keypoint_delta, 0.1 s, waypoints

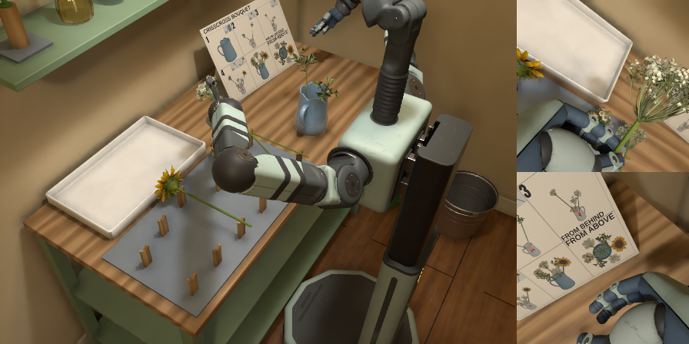R 209 959 1685, -70 41 -58, -15 71 68, 20, tips 12 23 105, 20 56 105, 5 55 106, -9 34 56. L -94 903 1141, 39 32 86, 66 -75 -3, 2, tips 13 -31 105, 20 -47 106, 6 -45 106, -8 -34 53. Base. Camera 1184, 0 71 70, 100 0 0

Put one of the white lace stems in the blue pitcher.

R498499500503498495501504501t499499500i500500500m500501499r500500499 L548483580510475501514465507t500497499i500501500m500502499r500500501 B501500499
